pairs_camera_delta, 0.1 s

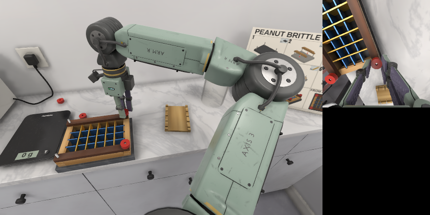R -129 9 527, 0 73 68, 18 -67 72, 25. Base. Head 9 43. Camera 450, 0 -73 -68

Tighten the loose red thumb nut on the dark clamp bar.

position x=-1 y=+0 z=+0 rotation rx=+0.0 ry=+21.3 rz=+19.7 grip=-25 | base forward=+0 left=+0 turn_left=+0.0
